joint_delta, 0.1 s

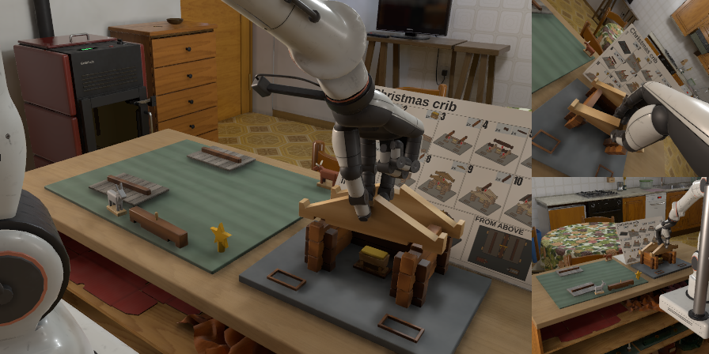R joints 20 -5 126 9 27 -45, 550 -149 161, -1 -17 -99, 100 4 -1, 15, tips 21 47 177, 34 83 179, 9 85 177, -15 61 79, -31 60 73. Torso joints 474. Base. Camera -101 -455 502, 72 57 -39, 62 -78 1

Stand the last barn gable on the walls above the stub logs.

R503503496504506502485t502512497i499493498m500495498r500501500l501500500 B500500500
